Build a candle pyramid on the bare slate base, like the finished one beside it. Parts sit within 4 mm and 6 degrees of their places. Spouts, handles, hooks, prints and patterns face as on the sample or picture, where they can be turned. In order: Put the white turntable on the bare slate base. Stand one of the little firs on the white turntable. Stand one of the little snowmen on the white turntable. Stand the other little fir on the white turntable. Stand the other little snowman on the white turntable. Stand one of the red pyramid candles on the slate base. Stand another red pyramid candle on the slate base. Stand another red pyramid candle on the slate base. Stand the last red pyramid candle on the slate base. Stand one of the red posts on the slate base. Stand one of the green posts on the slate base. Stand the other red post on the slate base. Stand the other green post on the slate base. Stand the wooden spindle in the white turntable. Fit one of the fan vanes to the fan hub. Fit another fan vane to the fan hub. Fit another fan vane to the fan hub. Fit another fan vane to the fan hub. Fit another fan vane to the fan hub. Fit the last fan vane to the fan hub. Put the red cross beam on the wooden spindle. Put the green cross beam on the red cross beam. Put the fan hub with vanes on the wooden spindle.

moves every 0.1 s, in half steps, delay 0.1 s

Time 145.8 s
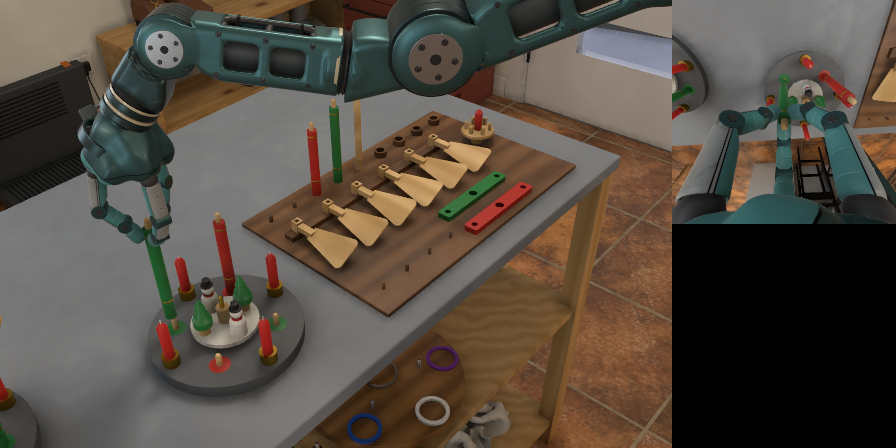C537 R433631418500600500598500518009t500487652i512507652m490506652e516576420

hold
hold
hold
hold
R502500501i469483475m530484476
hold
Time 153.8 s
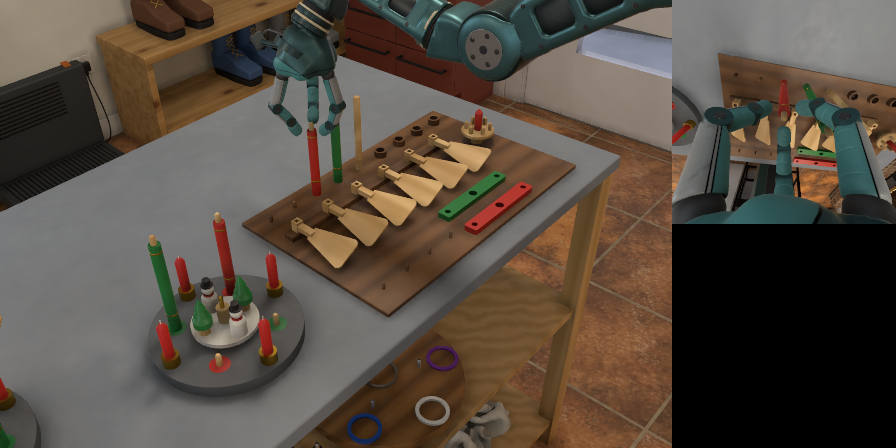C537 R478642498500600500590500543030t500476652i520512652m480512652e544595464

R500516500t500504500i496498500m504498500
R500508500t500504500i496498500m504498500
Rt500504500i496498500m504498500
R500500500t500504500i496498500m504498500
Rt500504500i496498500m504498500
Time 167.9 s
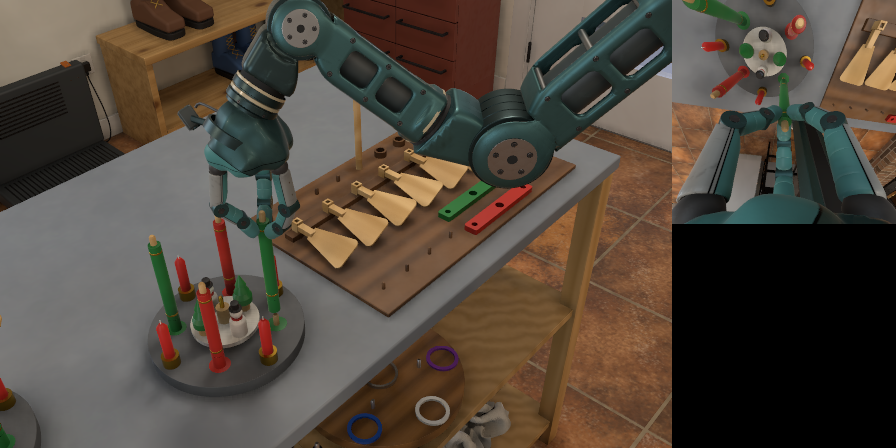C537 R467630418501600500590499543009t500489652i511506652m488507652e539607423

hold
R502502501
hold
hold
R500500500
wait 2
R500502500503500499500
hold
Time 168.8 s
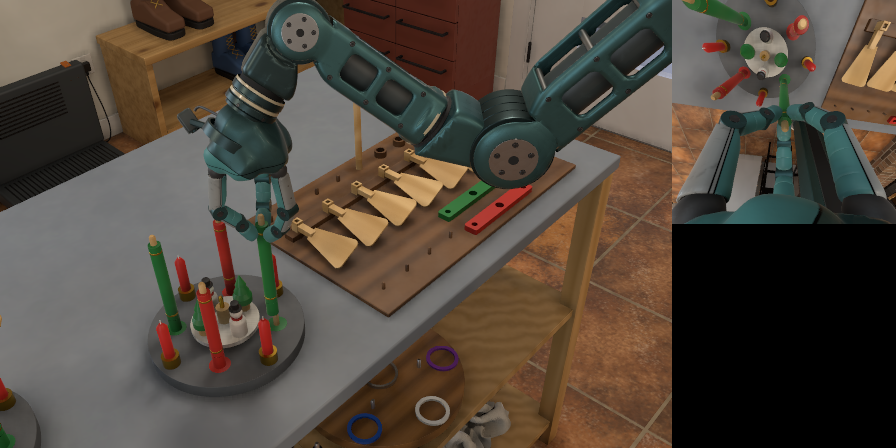C537 R466631418500600499590500543009t500489652i511506652m488507652e539607422

R500504500501500498500
R500508500
R500510500
R500510500
R500506500
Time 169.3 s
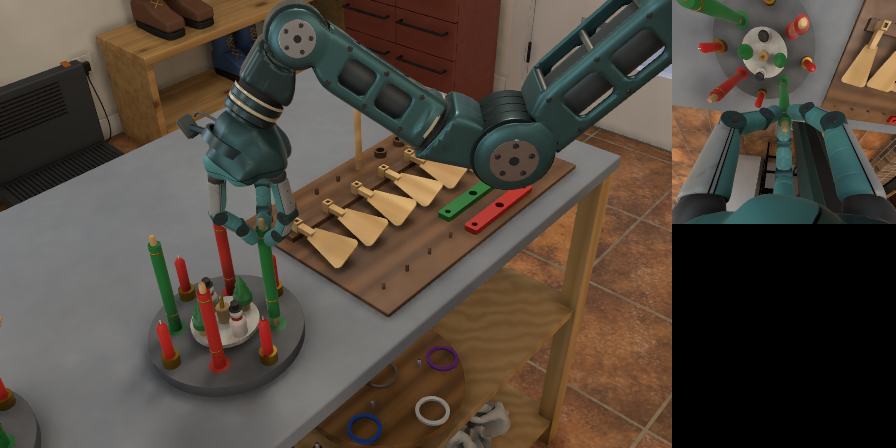C537 R466633418501600501590499543009t500489652i511506652m488507652e539608422

hold
hold
R502512501t500523485i469484475
R502520501
R502524501499500497500i469484475
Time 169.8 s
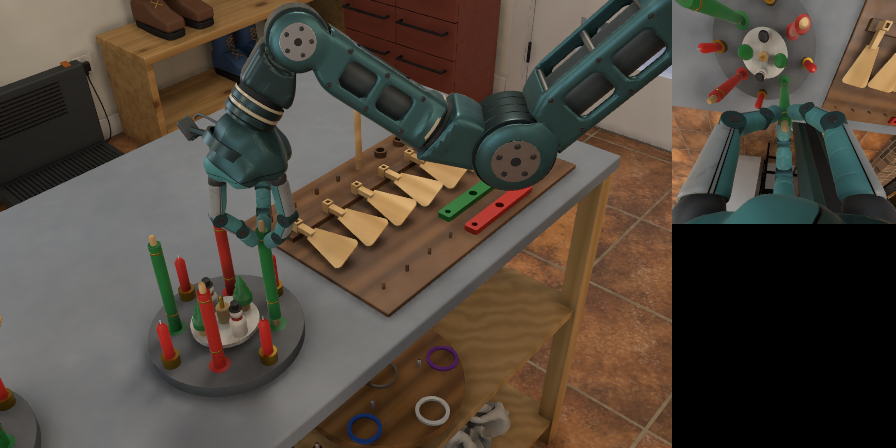C537 R466634418501600501590499543009t500489651i511506652m488507652e539608422

R504528502i469484475
R504532502i469484476
R502534501500500496500i469484476
R502528501i469484476
Rt500523486i469484476
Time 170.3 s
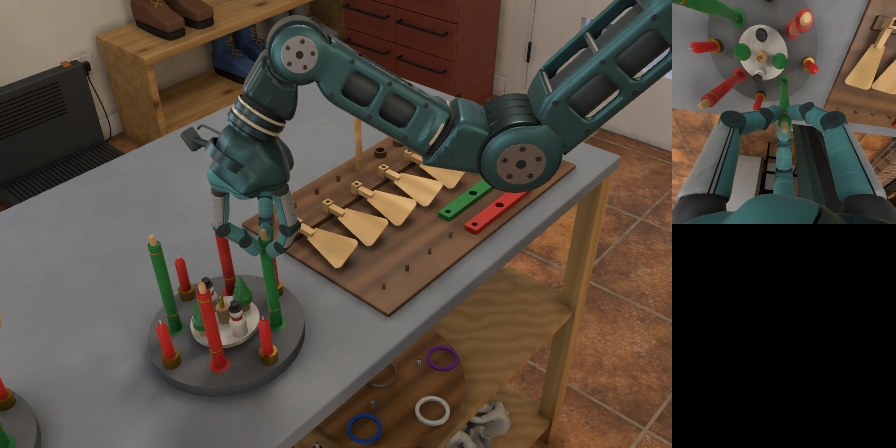C537 R467638418502600500590498543009t500489651i511506652m488507652e540609422

R503510499501500498500i469484476
R500502500500500500500i469484476
R498500499i469484476
Ri469484476
Ri469484476
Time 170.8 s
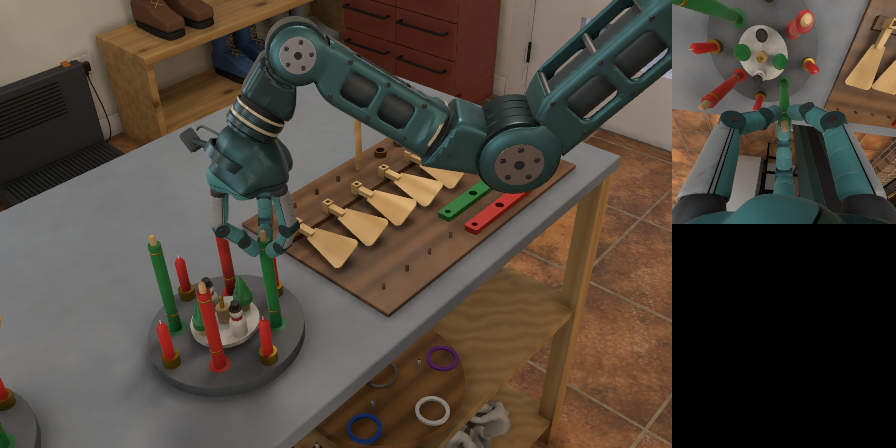C537 R466637418502600500590498543009t500488651i511506652m488507652e540609422

Ri469484475
Ri469484475
Ri469484475
Rt500518490i476488483m524486483
Rt500506497i491495495m509495495
Rt500499500i501500500m499500500
Rt500499500
Rt500498500i501501500m499501500
Rt500498500i501501500m499501500
Rt500494500i505503500m496503500
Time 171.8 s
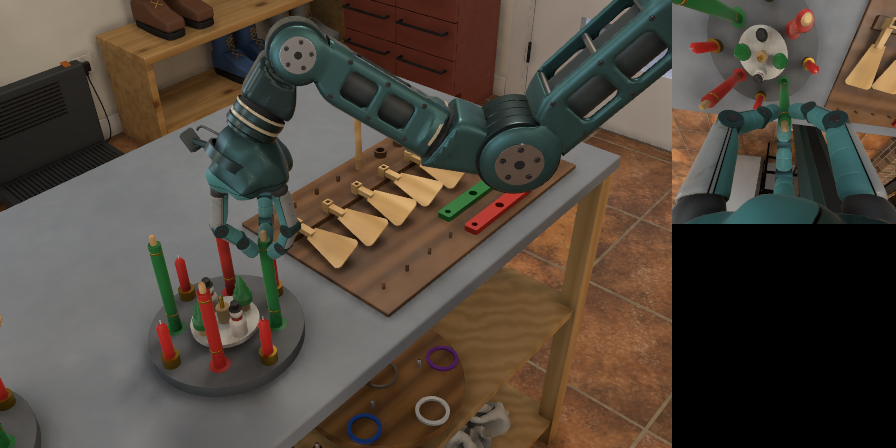C537 R466637418502600500590498543014t500486652i513508652m486508652e540609422

Rt500491500i508505500m493504500
Rt500493500i506504500m495503500
hold
R500498500
R500484500
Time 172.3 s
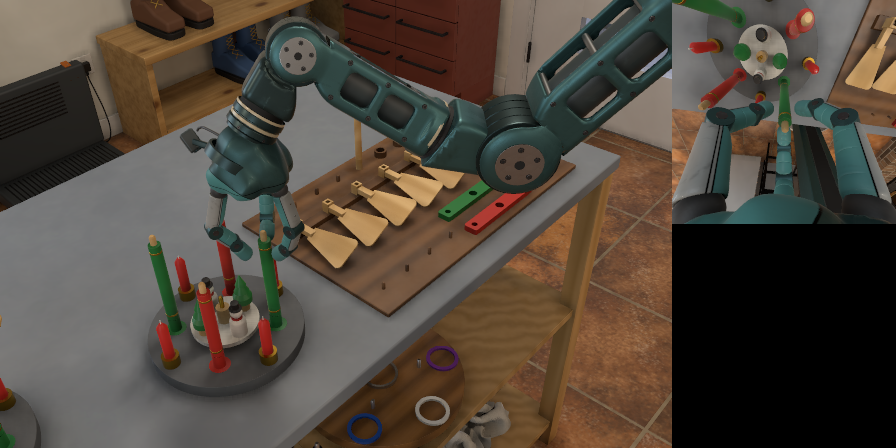C537 R466638418502600500590498543030t500477652i520512652m480512652e541609422

R501468503t500499500
R503460511
R506458523
R516468551
R525484581
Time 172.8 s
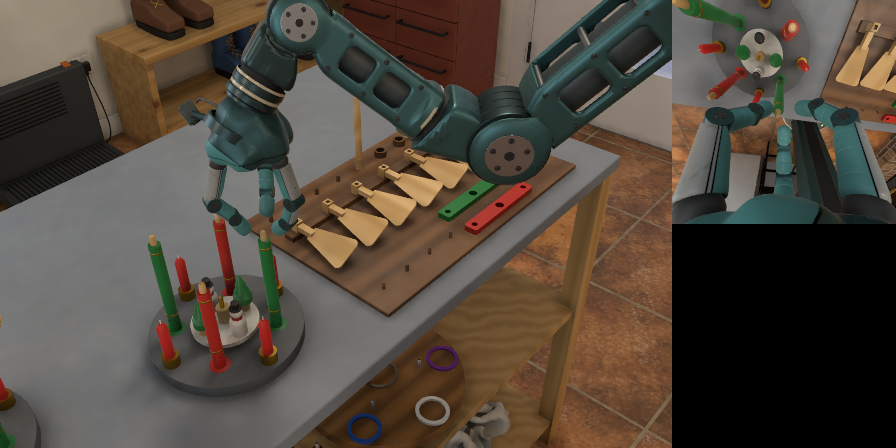C537 R467629421501600500590499543031t500476652i521512652m480512652e538607423

R530496597500500500500
R530498602
R530500602
R529500599500502500500
R529502599
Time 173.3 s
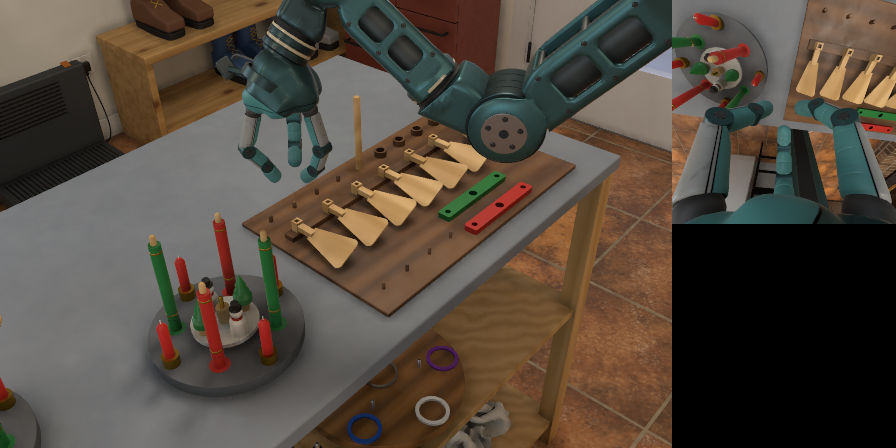C537 R475628445501600500590499543031t500476652i521512652m480512652e542607436

R529502599
R529504599
R529504599502502501500
R531504600
R531504600
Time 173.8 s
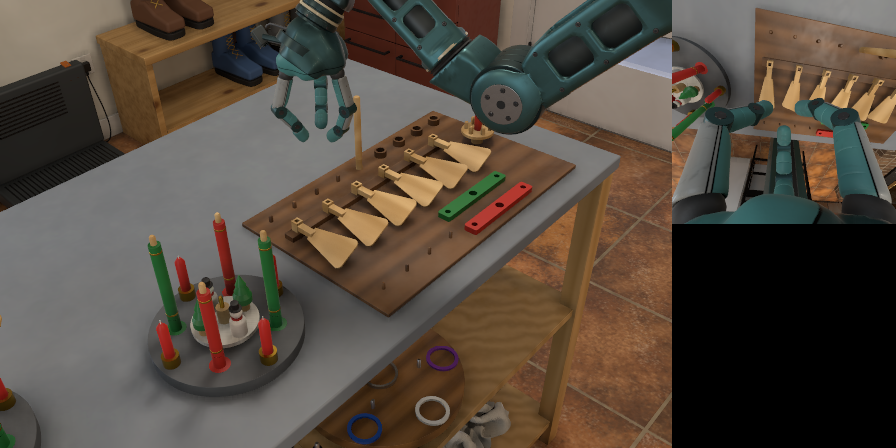C537 R483628472501600500591499541031t500476652i521512652m480512652e546606450

R529506599500500500500
R529508599
R529510599
R529512599500498500500
R528516594
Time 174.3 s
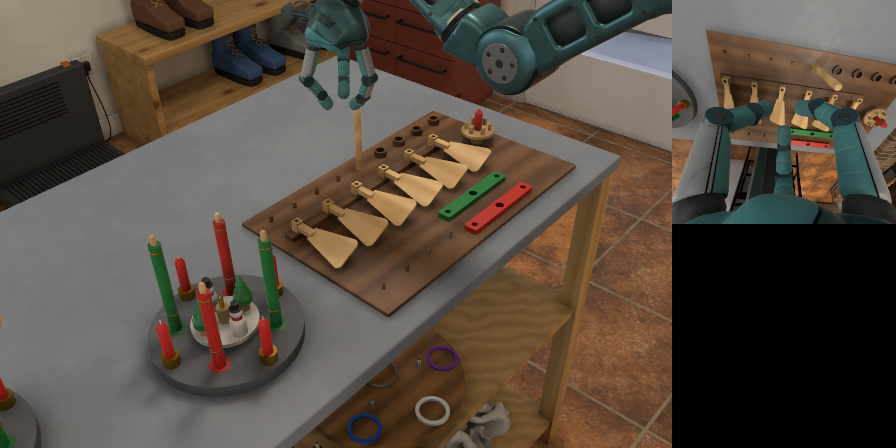C537 R491630499501600500591499541031t500476652i521512652m480512652e550600464

R526520584502498501500
R518526557502498501500
R509526530
R503516511
hold
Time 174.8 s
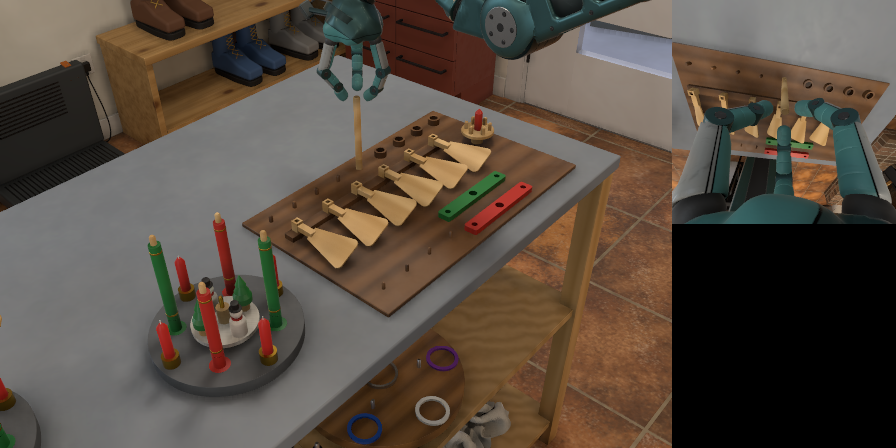C537 R497637517500600500590500543031t500476652i521512652m480512652e552593474

hold
hold
hold
R498514499t500504500i496498500m504497500
R498526499
R500526500t500504500i496497500m504497500
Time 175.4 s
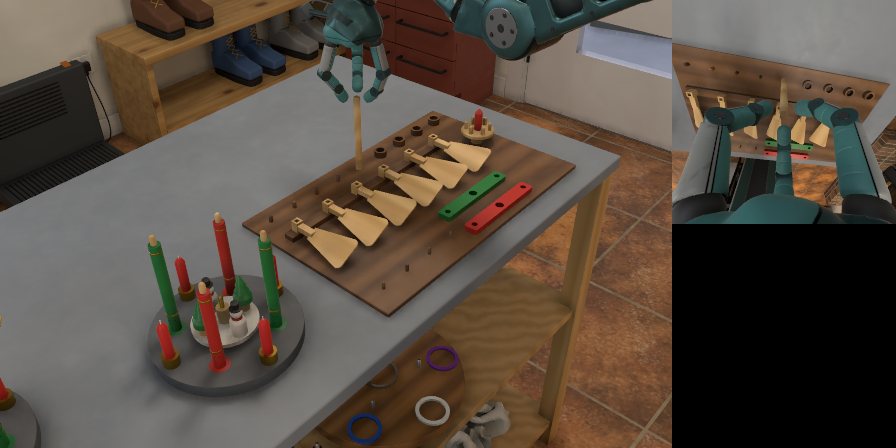C537 R497638517500600500590500543030t500477652i520512652m480511653e553593474

R500516500t500504500i496497500m505497500
R500508500t500504500i496497500
R500502500t500504501i495497500m505497500
Rt500504501i495497500m505497500
Rt500505500i495497500m505497500
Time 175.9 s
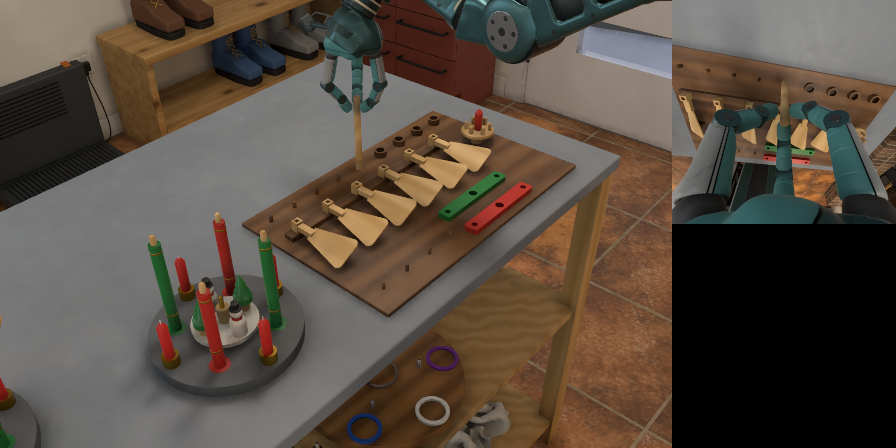C537 R497642517500600500590500543016t500483652i514508653m486508653e553594473

Rt500506500i495497500m505497500
R500496500t500504498i495497497m505497497
R500484500t500512494i485491490m515491490
R499470497t500519488i476486482m524486481
R491462482t500521487i474485480m526485480
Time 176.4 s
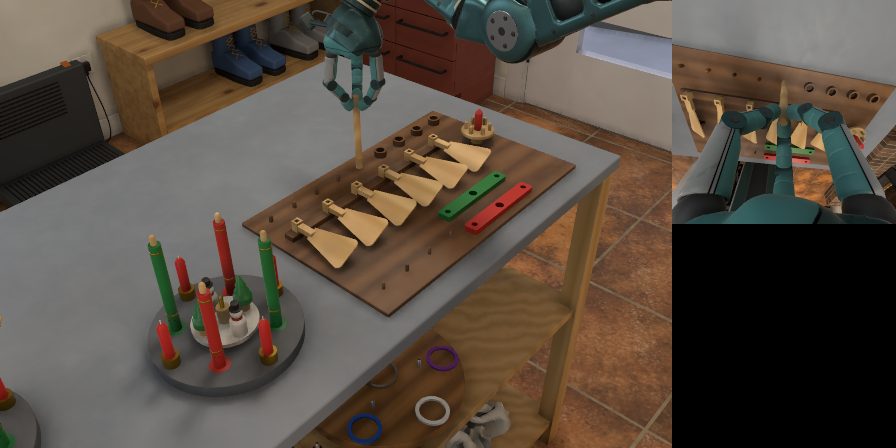C537 R497641517500600500590500543007t500487653i510506653m491505653e553594473

R482462461
R469468434
R460474413
R456480402
R456480402
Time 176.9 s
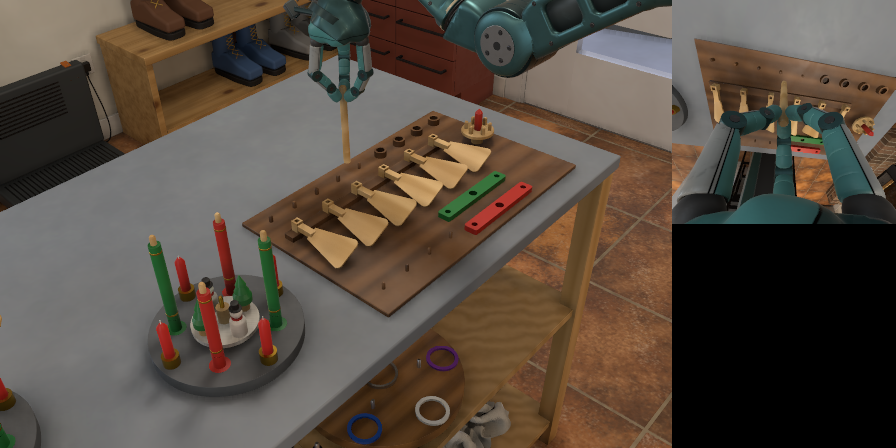C537 R491631504500600500590500543005t500488652i509505652m491505652e549597467

R456480404
R457482405
R456482404499498502500
R456482404
R456484404
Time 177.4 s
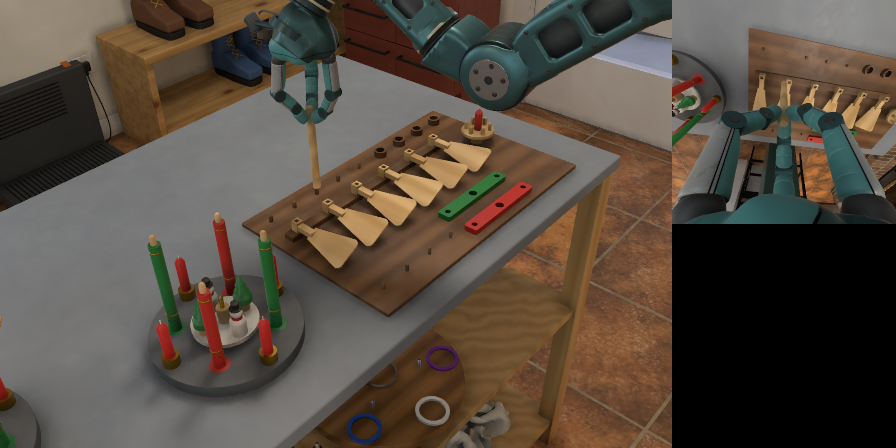C537 R480627481500600500590500543005t500488652i509505652m491505652e543601454

R456484404
R456484404
R456484404498498499500
R456486404
R456488404
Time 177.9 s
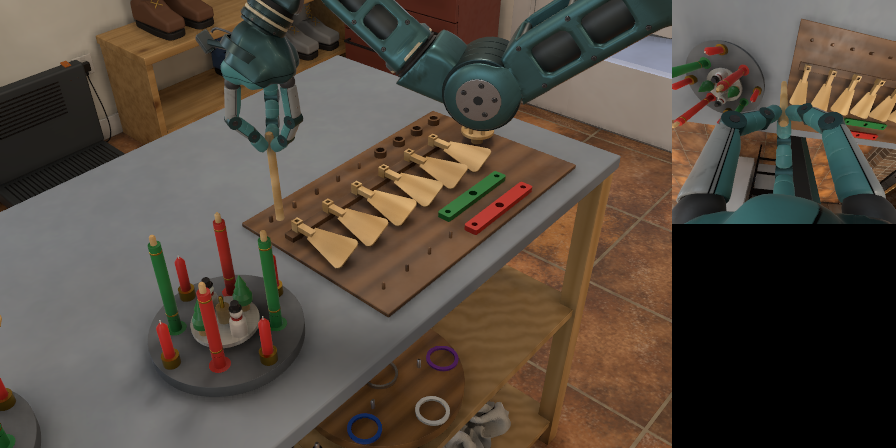C537 R467623455500600500590500544005t500488652i509505652m491505652e535599441

R456490404
R456492404
R458498408499502502500
R462506417
R474516441
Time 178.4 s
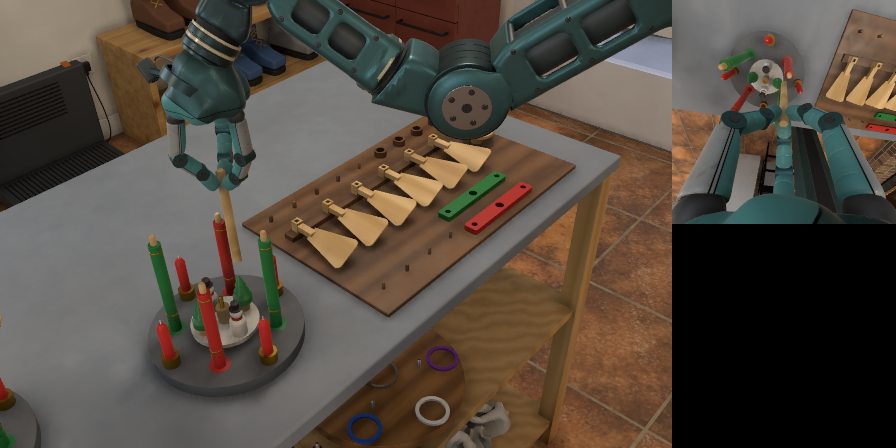C537 R454620426500600500590500544005t500488652i509505652m491505652e527594427

R485520467
R493518487
hold
R501504503
R502502501502502501500
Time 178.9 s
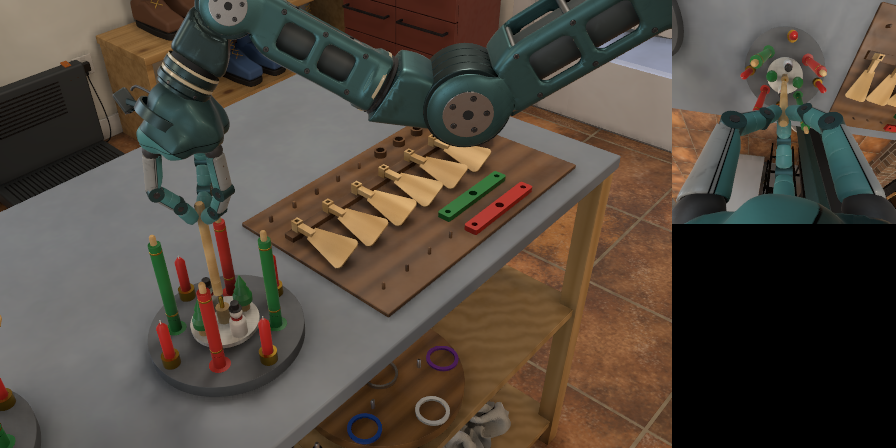C537 R450624418500600499590500543005t500488652i509505652m491505652e526593422

hold
R500500500500500500500
hold
hold
hold
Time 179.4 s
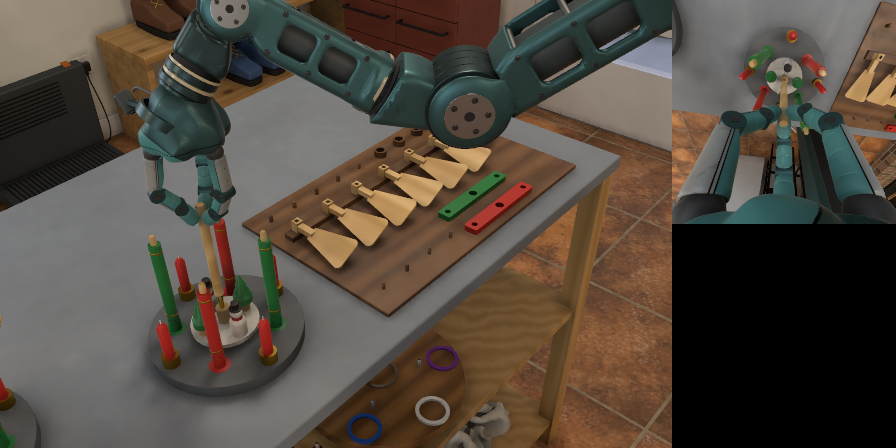C537 R450624418500600500590500543005t500488652i509505652m491505652e526594422

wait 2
R502500501
R502504501
R502506501
R502508501
R500510500
R500510500
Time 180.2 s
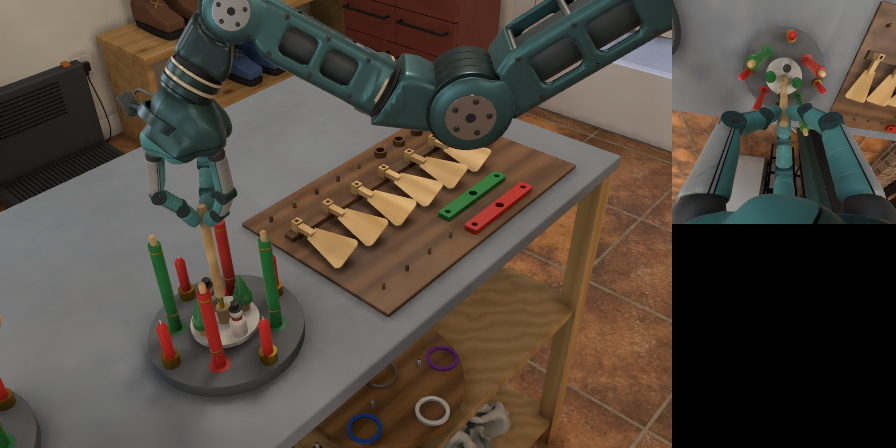C537 R450625418500600500590500543005t500488652i509505652m491505652e527594422

R500508500
hold
hold
hold
R502506501
R502514501
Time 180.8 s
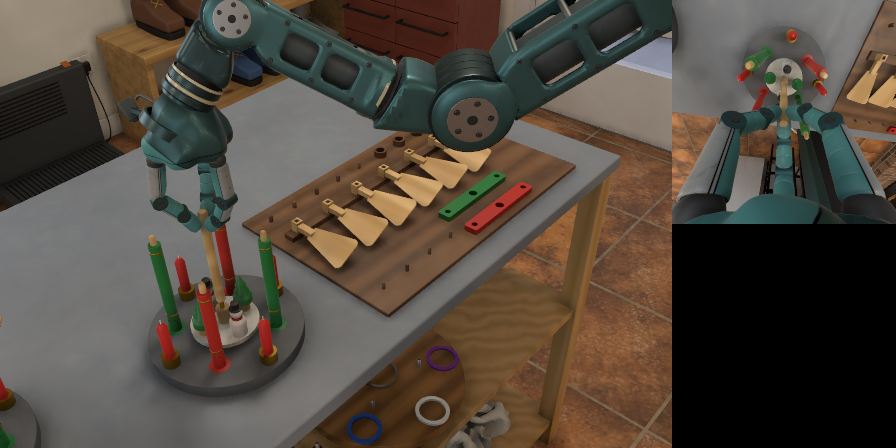C537 R450627418500600500590500543005t500488652i509505652m491505652e527595423

R500518500
R500516500
hold
R500502500
hold
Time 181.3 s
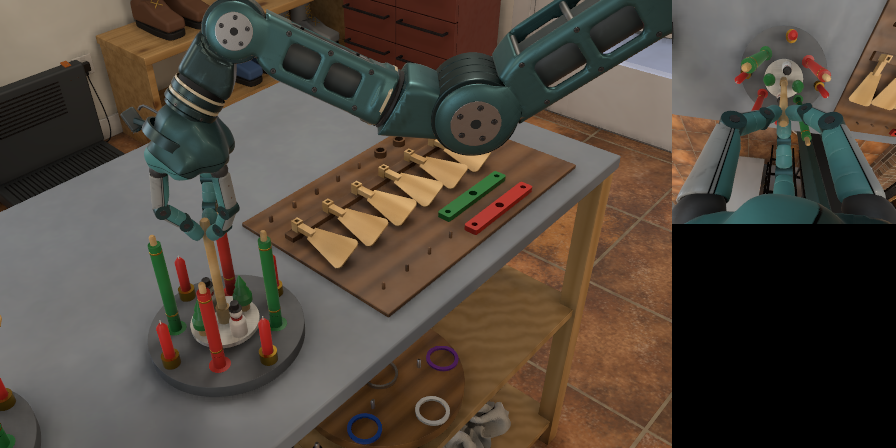C537 R450630418500600500590500543005t500488652i509505652m491505652e528596422

R500504500i474487480m526487480
Rt500499499i492496494m508496494
Rt500490501i506503500m494503500
Rt500489501
Rt500489501i506503499m494503499
R500498500t500499500i506503499m496502501
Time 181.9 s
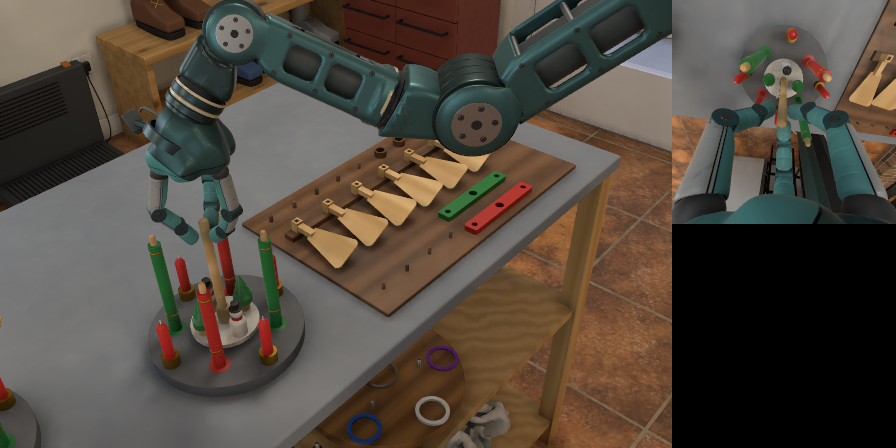C537 R450631418500600500590500543015t500480653i512507651m488507651e528596422

Rt500506500i507504500m499501501
Ri509505502
Rt500505500i508505502m501499501
hold
hold
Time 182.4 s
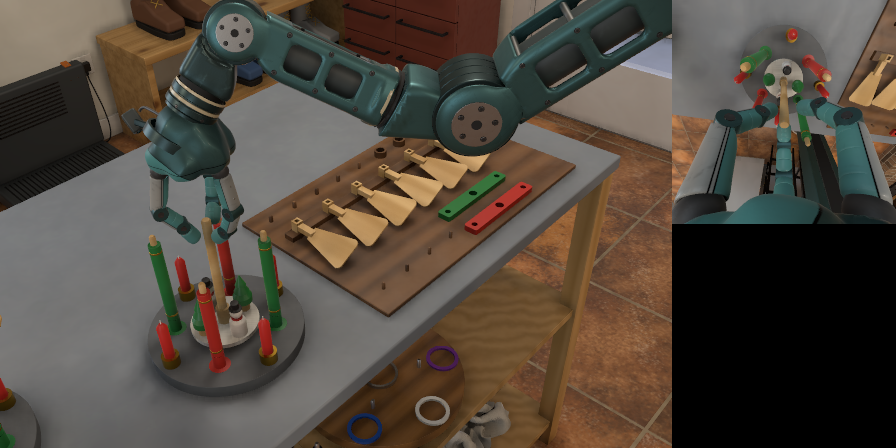C537 R450631418500600500590500543024t500483653i524514652m485508653e528596422

hold
hold
hold
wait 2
R500484500
R503466504
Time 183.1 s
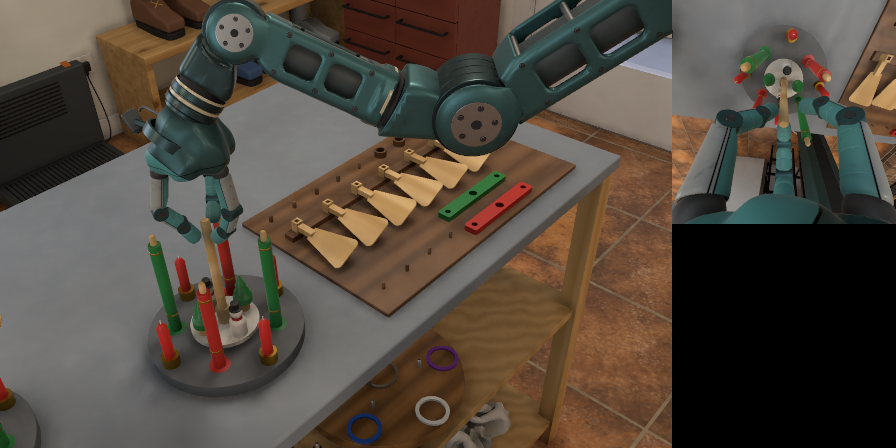C537 R450631418500600500590500543025t500484653i525515652m486508653e528596422

R511460517500502500500
R526466536498504499500
R545486560498508499500
R559506581500510500500
R564520588500512500500
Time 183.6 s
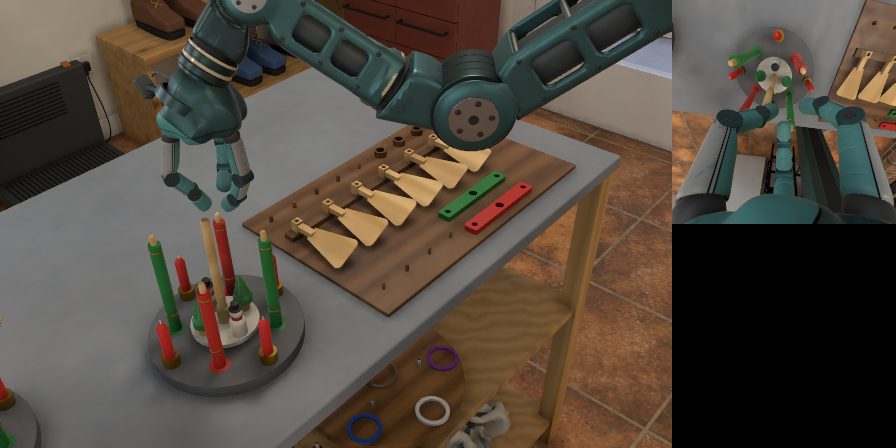C537 R456623425500600499592501540024t500484653i525515652m486508653e529597426

R563526585501512498500
R562530585501512498500
R562530585501514498500
R562532585501516498500
R562532585500516500500
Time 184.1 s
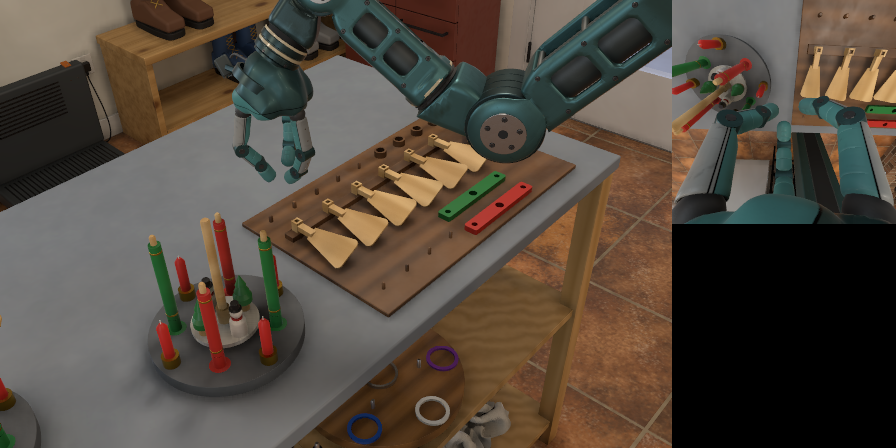C537 R473630449499600500596501529024t500484653i525515652m486508653e543608436

R562534585500516500500
R562534585501516498500
R560534584501516498500
R560534584500518500500
R560536584500518500500
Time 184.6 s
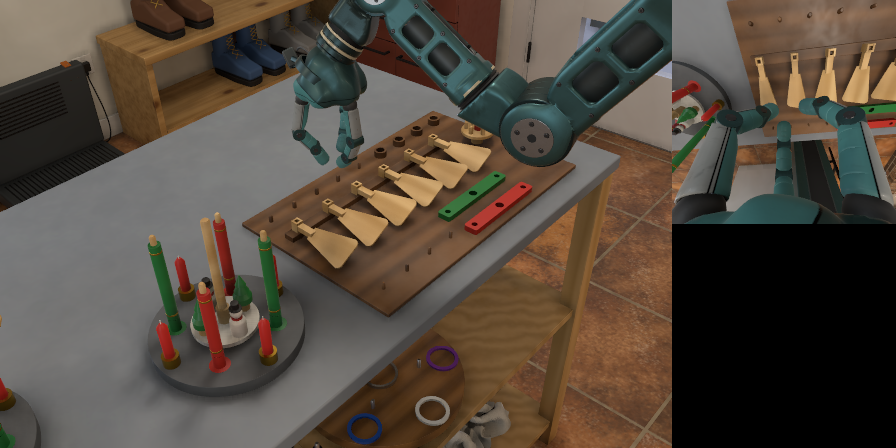C537 R488638469500600500599500516024t500484653i525515652m486508653e556615444

R562536585501518498500
R562536585501518498500
R560536584501518498500
R560536584502518501500
R560536584502518501500
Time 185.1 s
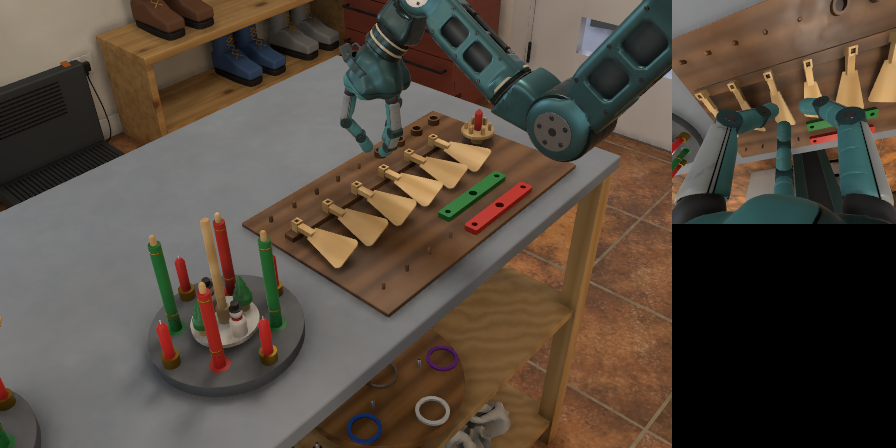C537 R505648492500600499600500499024t500484653i525515652m486508653e566617450

R561536582501516498500
R560536584501516498500
R560536584502516501500
R557536580502516501500
R549534566503512499500
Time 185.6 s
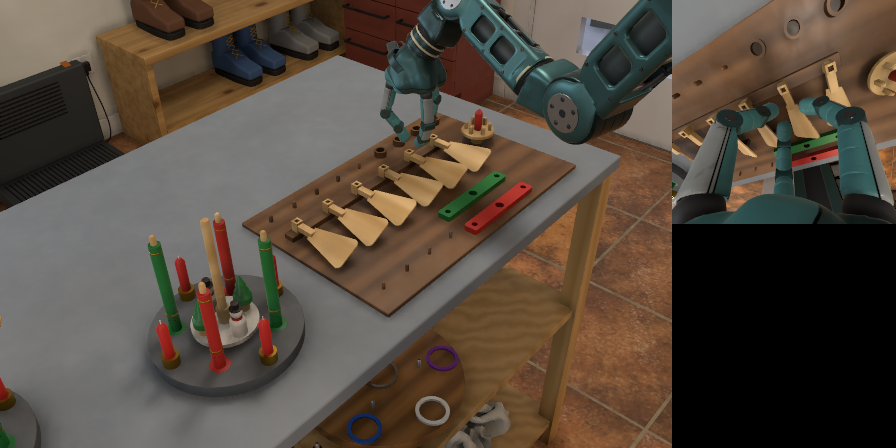C537 R523659516500600499598500481024t500484653i525515652m486508653e573616458

R536532548503508499500
R518532525
R505530507500502500500
R501520498
hold
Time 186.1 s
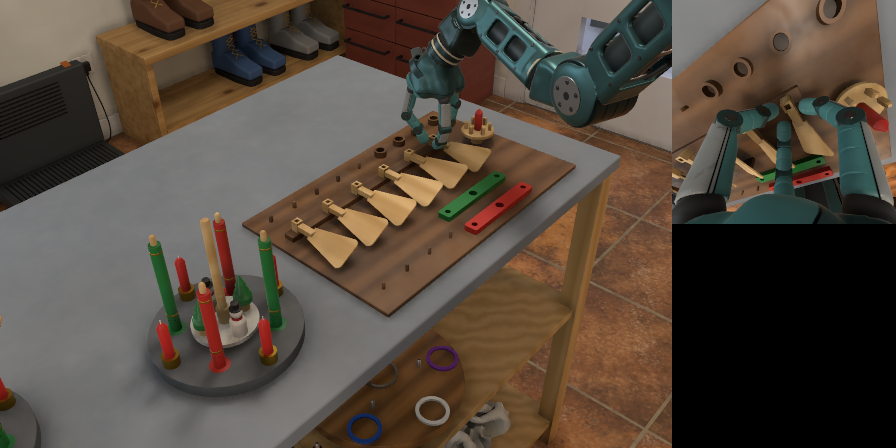C537 R531668527500600500597500474024t500484653i525515652m486508653e575614463

hold
hold
hold
R497500501t500506500i496498500m505497500
hold
Rt500506499i496498500m505497499
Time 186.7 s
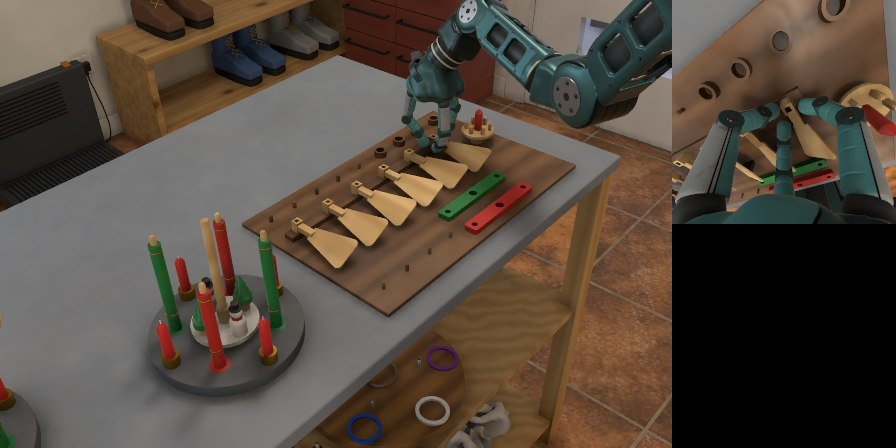C537 R531668527500600500597500474020t500486653i524514652m488507653e575614463

Rt500506499i496498500m506497499
Rt500506500i496498500m505497500
Ri499500500
Rt500503497i494497497m505497496
Rt500510493i486492493m514492490
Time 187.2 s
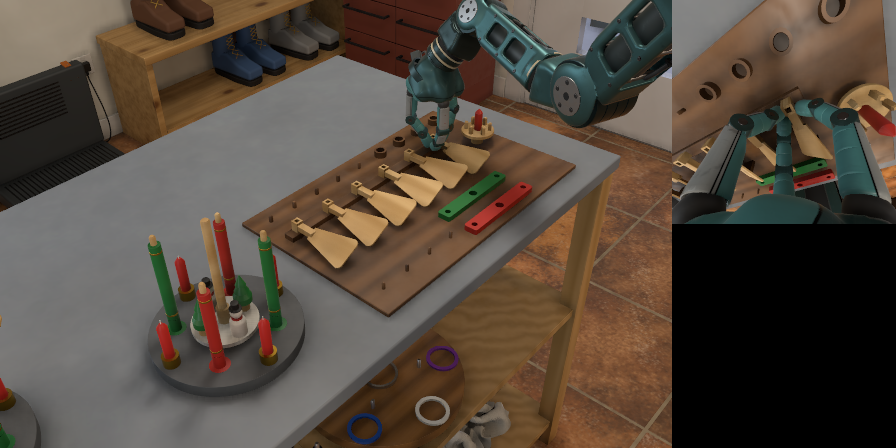C537 R531668527500600500597500474010t500493654i521512653m493504654e575614463

Rt500511492i484491492m515491488
Rt500513492i482490490m517490487
Rt500515491i480488489m520489485
R498496499t500518489i477487486m522487482
R498486499t500520487i474485484m525486479
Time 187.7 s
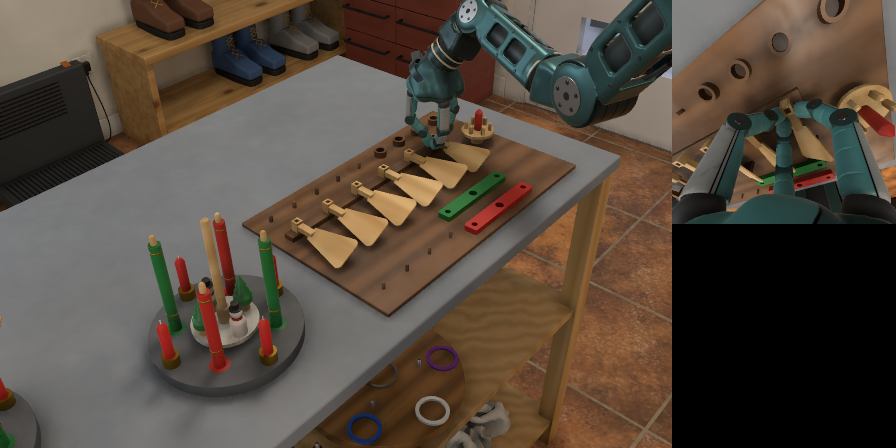C537 R531669528500600500597500474006t500494651i518511651m495503651e575614463

R501472498t500522485i472484481m527484476
R511462497500494500500t500523484i471483480m528484475
R522460496500486500500t500521486i474485483m526485478
R541464495497478501500t500516490i480488488m520488484
R555472495495472502500
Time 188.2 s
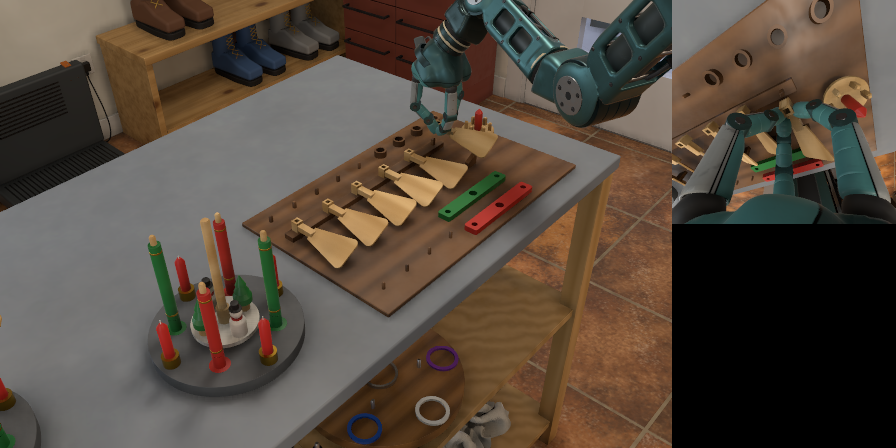C537 R534660527500600500598500481005t500494651i518510651m495503651e576614463

R560478498495468502500t500517489i478487487m522487483
R559480499495468502500t500520487i475486484m525486480
R562482503495468502500t500516490i480488488m520488484
R561488509496468503500
R554500522496470503500
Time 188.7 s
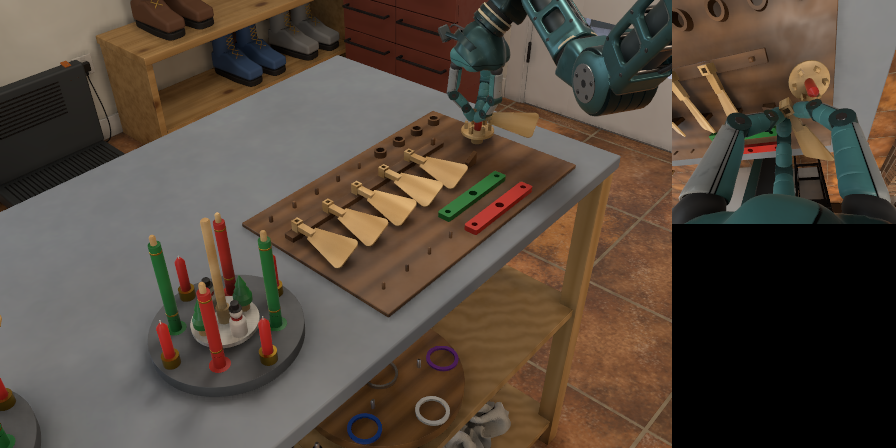C537 R551655526498600496599502510005t500494651i518510651m495503651e583612467

R546510529496474500500
R530518525496484498500
R512524515498494499500
R501518507500498500500
R499508502
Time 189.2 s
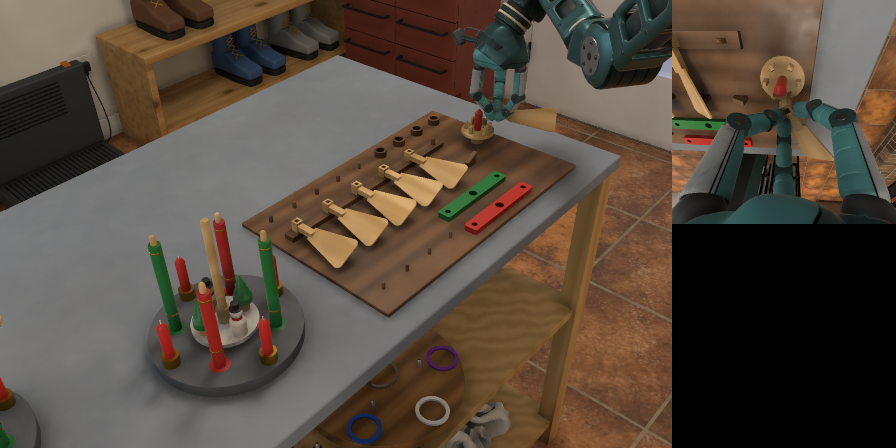C537 R559658532498600493596504526005t500494651i518510651m495503651e587607475

R500504500
hold
R500502500
hold
hold
hold
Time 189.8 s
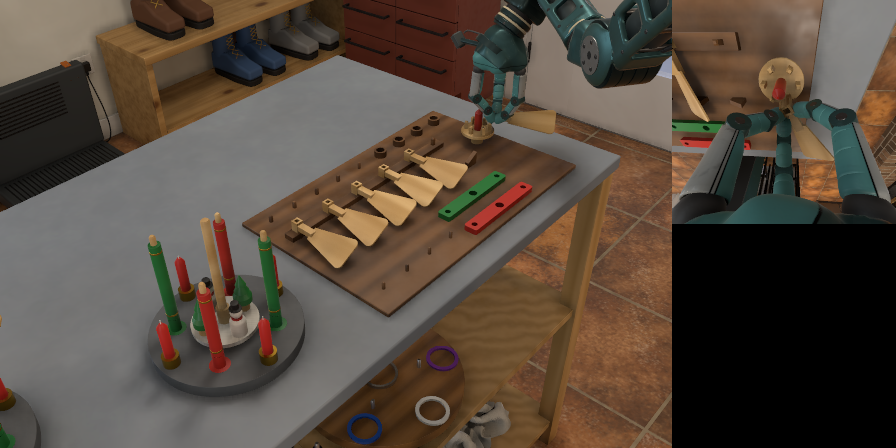C537 R559660532498600493596503526005t500494651i518510651m495503651e587607475

hold
R500502500504500500500
R503506499512498499500
R503508499514498499500
R502506501
R500506500
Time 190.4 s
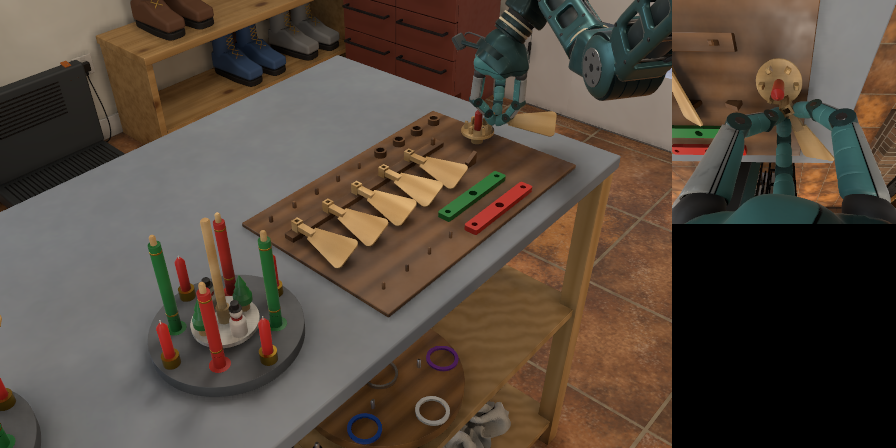C537 R559661532499600500596501527005t500494651i518510651m495503651e587610472

R500508500
R500512500
R500512500
R500514500t500517489i478487487m522487483
R498514499t500520487i475486484m525486480
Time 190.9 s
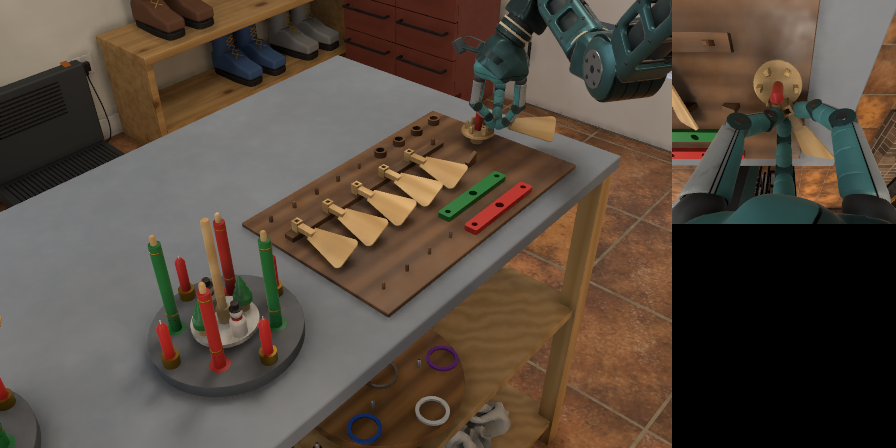C537 R560663532499600501596501527005t500494651i518510651m495503651e587610472

R498516499t500522485i472484481m527484476
R498518499t500523484i471483480m528484475
R498518499
R499514497
R498512499
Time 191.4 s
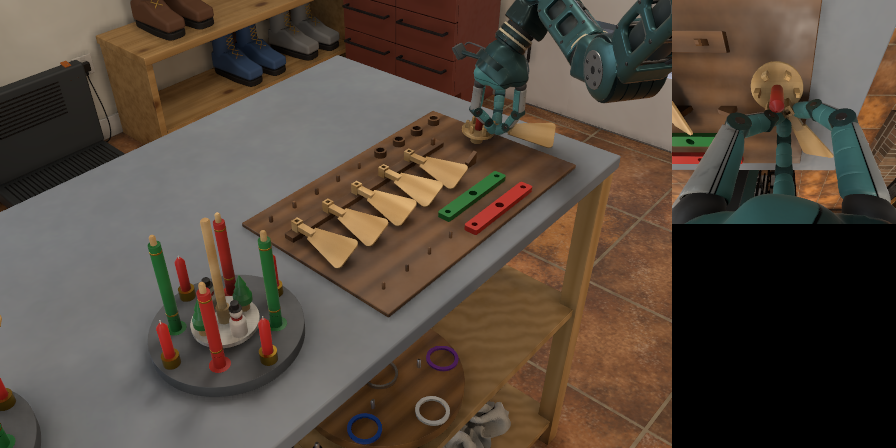C537 R560666532499600501596501527005t500494651i517510651m495503651e587610471

hold
R496508500
R496504500
R496500500
R496498500
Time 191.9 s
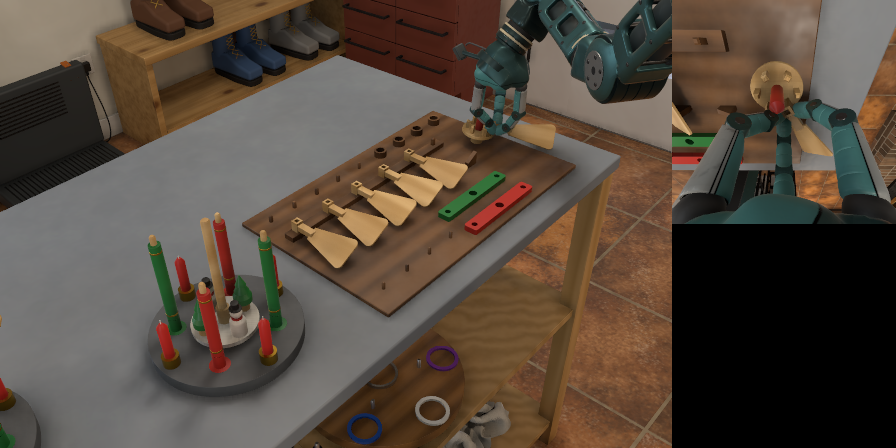C537 R560666532499600501596501527005t500494651i517510651m495503651e587610471

hold
hold
hold
Rt500498502i503502499m498501502
Ri507504499
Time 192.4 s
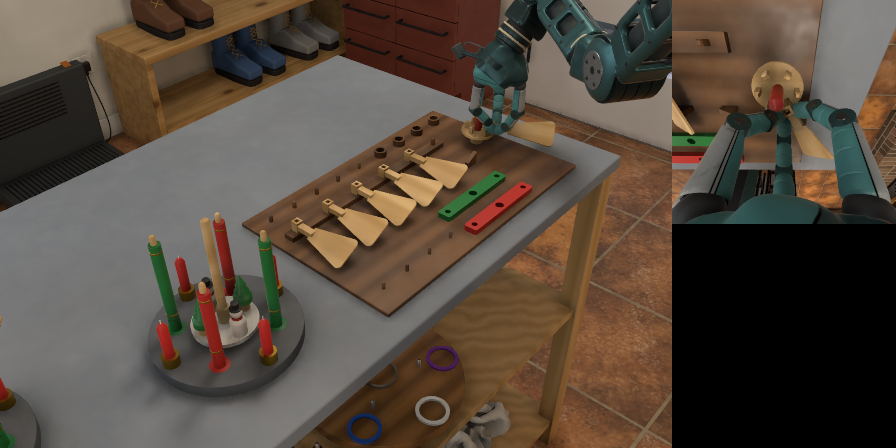C537 R559665532499600501596501527005t500494651i517510651m495503651e587610471

Ri507504498
Ri507504498
Rt500499500i505503501
Ri502501502
Rt500499499i500500502
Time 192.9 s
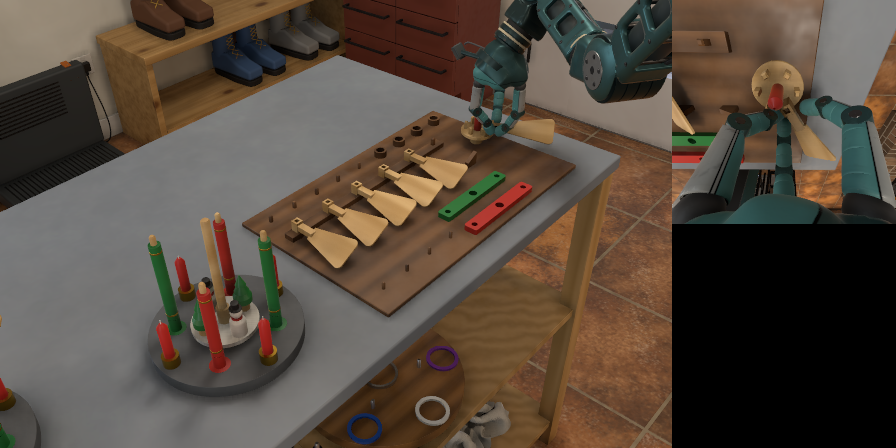C537 R559665532499600501596501527015t500492653i526515649m492504653e587610471

hold
Ri499499500
Rt500500501
hold
Rt500500502
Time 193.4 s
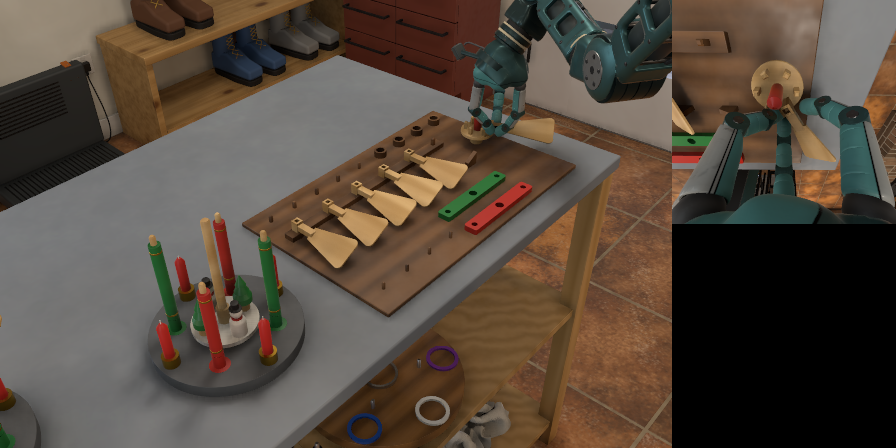C537 R559665532499600501596501527015t500491652i526515651m492504653e587610471

R500498500
R499484502t500500501
R497470496
R487466473500508500500t500501499i499500501
R473474445500516500500
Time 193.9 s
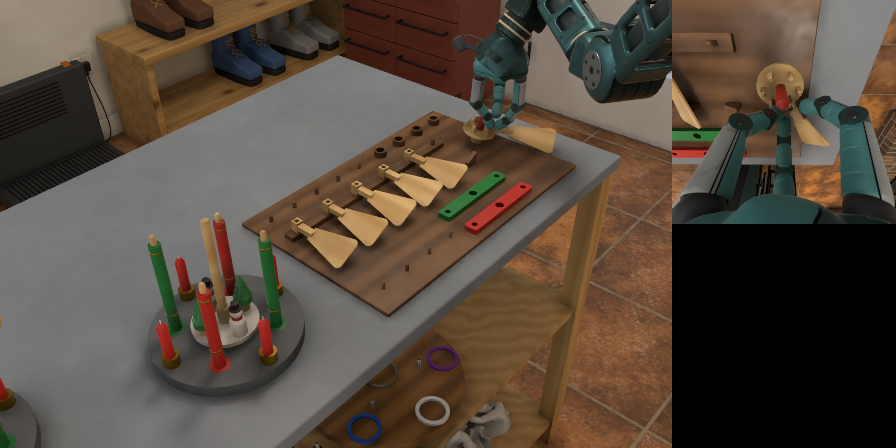C537 R559661531499600501596501527015t500491654i526515651m492504653e587610471

R449488430500524500500t500500499
R426498430500532500500i500500501
R409506441498536499500
R399512456498536499500
R396516475498536499500
